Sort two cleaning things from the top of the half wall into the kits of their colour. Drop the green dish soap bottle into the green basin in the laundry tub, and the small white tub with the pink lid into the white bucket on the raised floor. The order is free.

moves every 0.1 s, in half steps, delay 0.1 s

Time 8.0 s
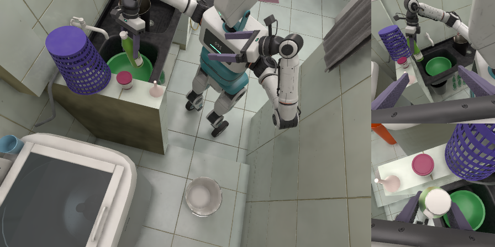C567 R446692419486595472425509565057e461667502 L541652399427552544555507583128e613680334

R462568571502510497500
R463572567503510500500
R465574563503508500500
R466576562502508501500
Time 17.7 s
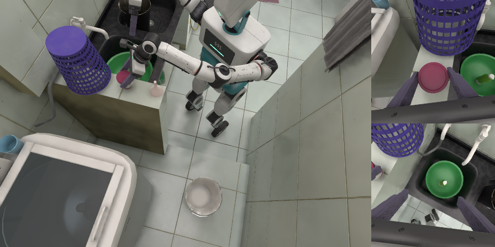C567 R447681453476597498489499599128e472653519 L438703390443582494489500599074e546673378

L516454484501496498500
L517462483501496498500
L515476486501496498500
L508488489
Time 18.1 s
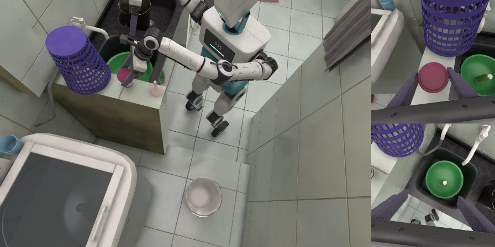C567 R448681453476597498489499599128e472653519 L442695387444583493486499599074e547669379

hold
hold
hold
L509494491500498500500
L519488479501496498500
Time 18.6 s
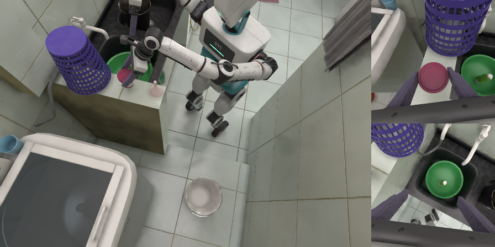C567 R448681453476597498489499599128e472653519 L442695386445583493486499599074e548668379

L537482462502492497500
L550480447504488498500
L563486432505484496500
L573498424505482493500
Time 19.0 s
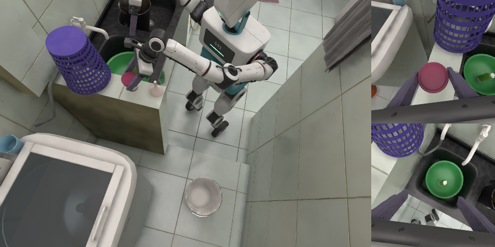C567 R447681453476597498489500599128e472653519 L449691378446584490480498598074e553667371

L577510422505482493500
L577518422505480493500
L576526421505480493500
L573534424505482493500
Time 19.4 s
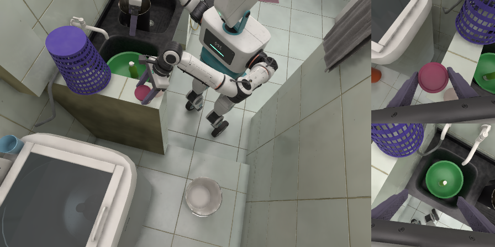C567 R448681453476597498489499599128e472653519 L466693361451586486465496594074e565668356

L573542429505482493500
L571548430502482494500
L567554433502482494500
L565558433503484495500
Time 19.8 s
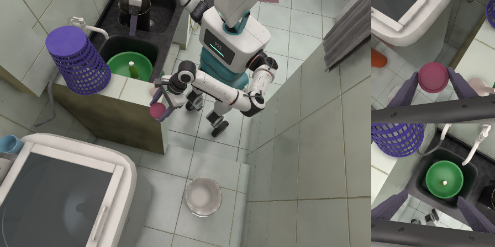C567 R448681453476597498489499599128e472653519 L482702345457588482452495588074e578674345

L562564436503484495500
L561566438501484496500
L560568442501484496500
L558572443502484497500
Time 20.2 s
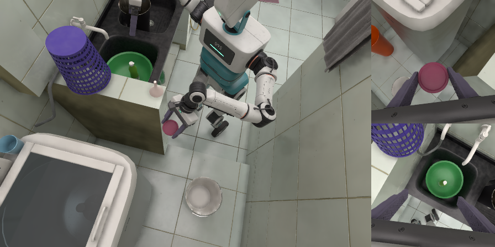C567 R448681453476597498489499599128e472653519 L496717330462590478442495581074e591682337

L558574443501484498500
L557574444500486497500
L555576446501486496500
L553578447502486497500
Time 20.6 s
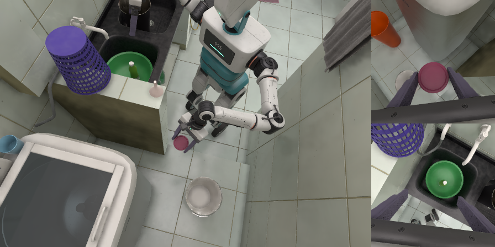C567 R448681453476597498489499599128e472653519 L509733317467591474432496573074e604690333

L551580448501486498500
L552580451498486499500
L552580451498486499500
L550582450500486497500
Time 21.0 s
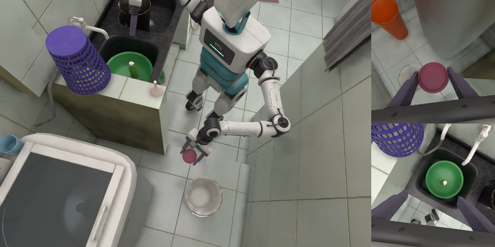C567 R448681453476597498489499599128e472653519 L520752306471591472425497566074e614698332

L549584451500488497500e528520502
L547586455501488498500
L547584455500488500500
L546588456498488499500
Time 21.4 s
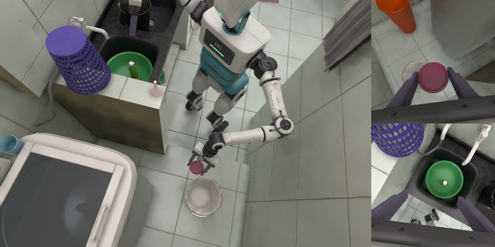C567 R448681453476597498489499599128e472654519 L531771295475592469418497558074e621703333

L543588457498488499500
L542588458498488499500
L541590460498488499500
L538592463498490499500
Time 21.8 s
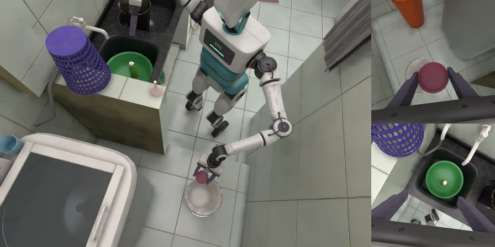C567 R448681453476597498489499599128e472653519 L541791285479592466413498550074e623710334

L537592465498490499500
L536594467498490499500e481530506
L532596469500492500500
L531596470500492500500
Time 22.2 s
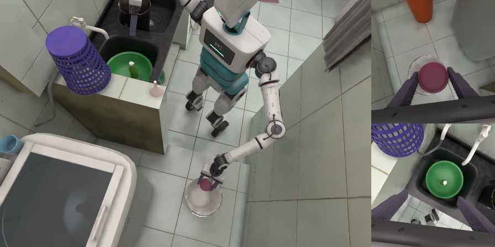C567 R448681453476597498489499599128e472653519 L549812277482592464410500543074e620718335

L529598474497492500500
L523598477497492500500
L517588483
L510574485498496499500
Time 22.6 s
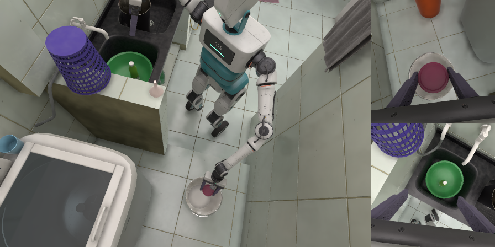C567 R448681453476597498489499599128e472653519 L556835271484591463407499538074e611730339

L507554490
L503534495
L501516498
hold
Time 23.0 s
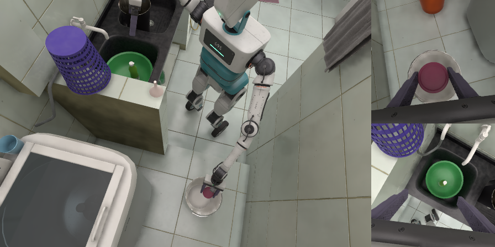C567 R448681453476597498489499599128e472653519 L558848268485591462407500536074e599741346

hold
hold
hold
hold
R500504500 L500502500e493504503
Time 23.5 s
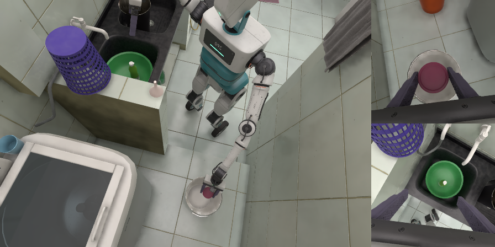C567 R448681453476597498489499599128e472653519 L558848269485591462407500536074e597742347

R500510500e500510500 L500508500e496510502
R499518502e500518500 L500516500e501516498
R499524502e500526500 L501522498e502524497
R502530501e501532498 L500528497e501530498
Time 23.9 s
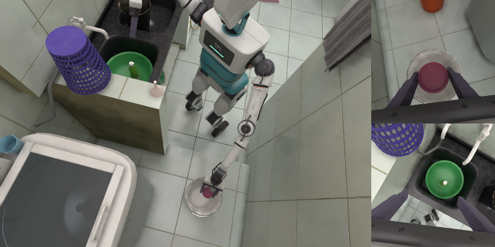C567 R447684453476597498489499599128e472656519 L558851269485591462407500536074e597744347

R502536501e500538500 L500536500e497538500
R500542500e499540502 L498542499e484544508
R500550500e498542503 L500548500e463552521
R500548500e499542502 L498546499e471550516
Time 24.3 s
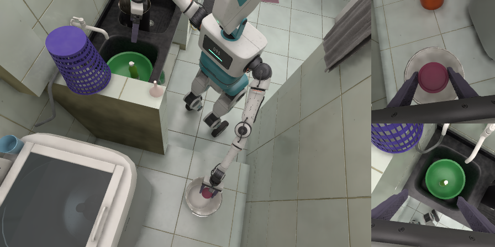C567 R448693453476597498489499599128e472664519 L558860269485591462407500536074e595752348

R499542502e500542500 L500542500e493544503
R500538500e501540498 L500536497e505538496
R500538500e501538498 L498536499e505538496
R500538500e501540498 L500538500e502538497
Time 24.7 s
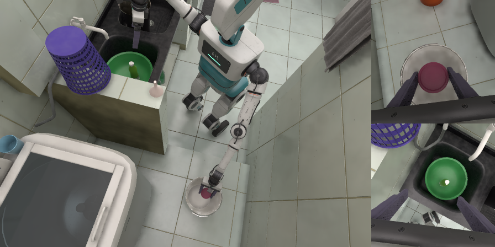C567 R448702453476597498489499599128e472673520 L558870269485591462407500536074e592762350

R502540501e500540500 L501540498e497540500
R502542501e500542500 L501540498e496542502
R500542500e500542500 L500542500e492544504
R500540500e500542500 L500540500e504540498
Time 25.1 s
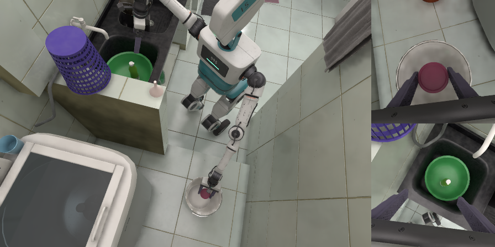C567 R448712453476597498489499599128e472682520 L558879269485591462407500536074e592772350

R500540500e500542500 L498538499e500540500
R500540500e500540500 L500538500e500540500
R499540502e500540500 L500538500e501538498
R500538500e500538500 L500536497e502538497
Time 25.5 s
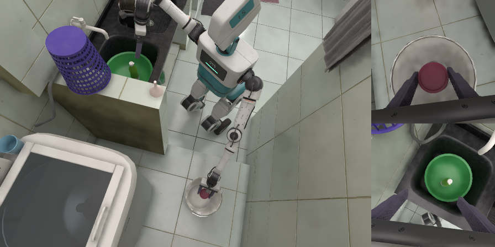C567 R448721453476597498489499599128e472691519 L558888269485591462407500536074e592781350

R500540500e500540500 L498540499e496542502
R500540500e500542500 L500542500e501542498
R499544502e500542500 L500542500e500542500
R502542501e500542500 L500538497e501540498
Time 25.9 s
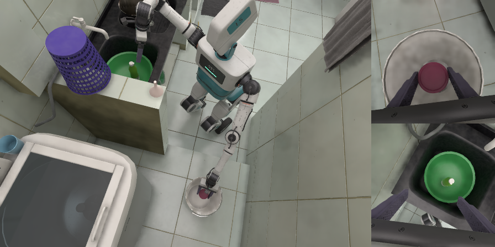C567 R447730453476597498489499599128e472700519 L558897269485591462407500536074e592790350

R502542501e500542500 L500540500e501542498
R500540500e500540500 L500538500e505538496
R500540500e500540500 L500540500e496540502
R500542500e500542500 L500540497e493542503
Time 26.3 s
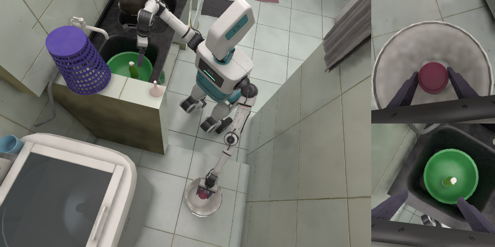C567 R448739453476597498489499599128e472710520 L558906269485591462407500536074e592799350

R500542500e500542500 L498542499e500542500
R500540500e500542500 L500540500e507540497
R499540502e500540500 L500538500e504540498
R499540502e500540500 L500538500e504538498
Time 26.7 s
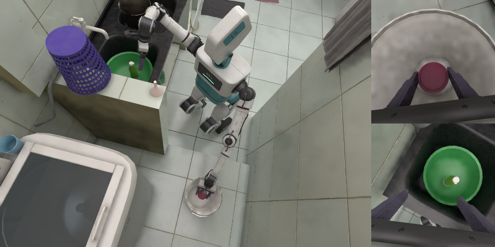C567 R448748453476597498489499599128e472719519 L558916269485591462407500536074e592808350

R500540500e500540500 L500538500e500540500
R502540501e500540500 L501538498e495540504
R502538501e500540500 L500538500e497540500
R500538500e500540500 L498538499e501538498
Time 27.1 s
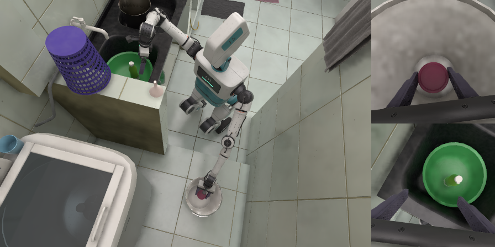C567 R448757453476597498489499599128e472728520 L558925269485591462407500536074e592817350

R500540500e501540498 L498538499e502538497
R500540500e501540498 L500538497e506538495
R500534500e502538497 L500534500e525534486
R500528500e502534497 L501528498e536526481
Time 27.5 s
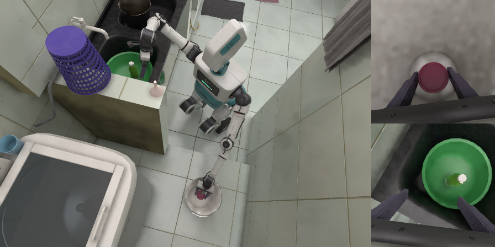C567 R448766453476597498489499599128e472737519 L558933269485591462407500536074e592826350

R500522500e502526497 L500520500e522520486
R499516502e500518500 L500512500e506514495
R500508503e500508500 L500506500e496510502
Le497504500
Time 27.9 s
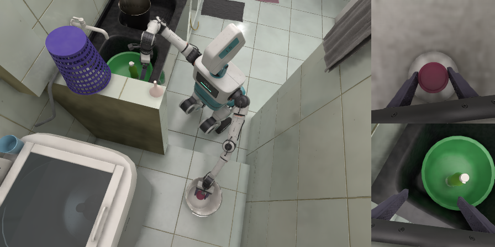C567 R448770453476597498489499599128e472743519 L558937268485591462407500536074e597831347

R500502500
L501498498
hold
hold
L500502500500500500540
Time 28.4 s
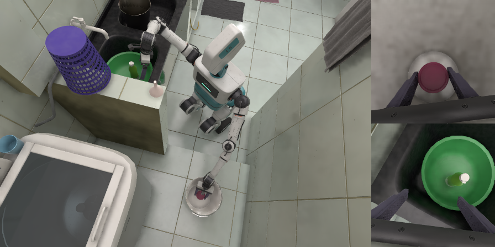C567 R448770453476597498489499599128e472743519 L558938269485591462407500536074e597831347

L500502500500500500540
L500500500500498500540
L500498500500500500540
L499500502500500500540
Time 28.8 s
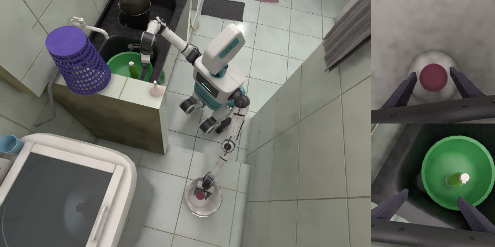C567 R448770453476597498489499599128e472743519 L558938268485591462407500536097e596831348

L502502501500500500520
hold
hold
L498494499
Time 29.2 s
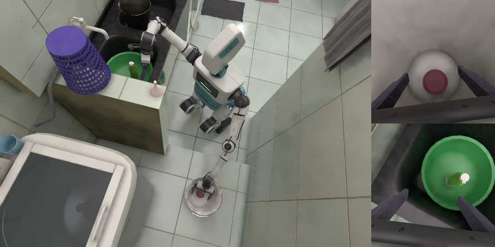C567 R448770453476597498489499599128e472743519 L558938269485591462407500536128e597831347

L498482499
L500468500
L502454501
L502434504
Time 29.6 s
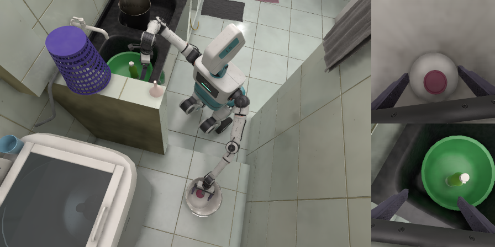C567 R448770453476597498489499599128e472743519 L558933268485591462407500536128e602827344

L502416504
L502404504
L501400506
L501398506
